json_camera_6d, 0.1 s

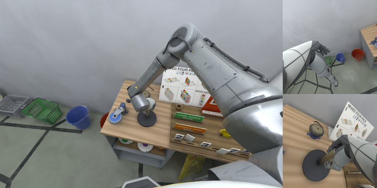R 42 112 803, 0 67 74, 56 -61 55, 34, tips 14 26 134, 25 76 136, 7 76 136, -11 76 131. L -591 4 255, 0 67 74, 21 73 -65, 104, tips 9 10 133, 25 -112 135, 7 -113 135, -11 -113 131. Base. Head -12 48. Camera 1609, 0 -67 -75
{"right": {"position": [0.042, 0.112, 0.803], "rotation": [-0.827, -0.418, 0.377, 0.563, -0.614, 0.553], "gripper": 0.034, "thumb": [0.014, 0.026, 0.134], "index": [0.025, 0.076, 0.136], "middle": [0.007, 0.076, 0.136], "ring": [-0.011, 0.076, 0.131]}, "left": {"position": [-0.591, 0.004, 0.255], "rotation": [0.978, -0.154, 0.139, 0.208, 0.729, -0.652], "gripper": 0.104, "thumb": [0.009, 0.010, 0.133], "index": [0.025, -0.112, 0.135], "middle": [0.007, -0.113, 0.135], "ring": [-0.011, -0.113, 0.131]}, "base": [0.000, 0.000, 0.000], "head": [-0.209, 0.839]}

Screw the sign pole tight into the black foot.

{"right": {"position": [0.041, 0.112, 0.805], "rotation": [-0.826, -0.419, 0.378, 0.564, -0.614, 0.553], "gripper": 0.022, "thumb": [0.015, 0.032, 0.134], "index": [0.025, 0.069, 0.136], "middle": [0.007, 0.070, 0.136], "ring": [-0.011, 0.072, 0.131]}, "left": {"position": [-0.591, 0.004, 0.255], "rotation": [0.978, -0.155, 0.139, 0.208, 0.729, -0.653], "gripper": 0.104, "thumb": [0.009, 0.010, 0.133], "index": [0.025, -0.112, 0.135], "middle": [0.007, -0.113, 0.135], "ring": [-0.011, -0.113, 0.131]}, "base": [0.000, 0.000, 0.000], "head": [-0.209, 0.839]}
